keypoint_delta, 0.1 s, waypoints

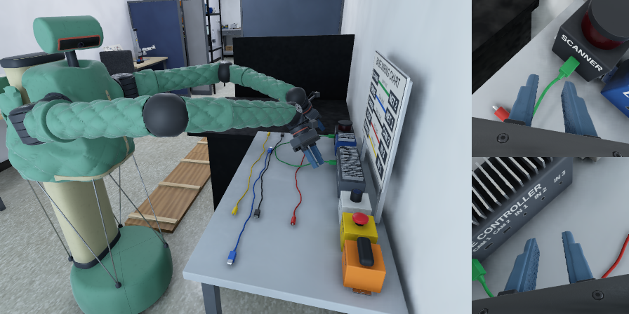R 277 510 916, 44 77 -46, -72 0 -69, 28. L 379 510 1271, 62 76 17, 27 0 -96, 28. Base. Camera 586, -2 46 89, 100 4 0

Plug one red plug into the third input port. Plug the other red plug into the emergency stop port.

R495500480484500477474499490 L498500489499500526485500521 B500500500
